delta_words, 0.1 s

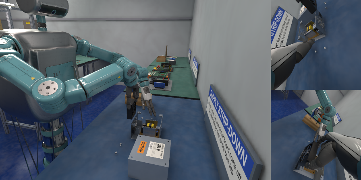R -7 325 731, 0 100 -1, 38 0 93, 51, tips 15 2 124, 15 92 126, 7 45 63. L 79 448 939, 9 97 22, -33 -18 93, 28, tips 55 -104 74, 27 -143 97, 4 -151 105. Base. Camera 500, 1 33 94, 100 -2 0

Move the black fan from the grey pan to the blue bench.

R left 41 down 1 near 28 tipaway 0 close 15t501523499i501479500m500500500 L right 0 open 1t500500500i500500500m500498497
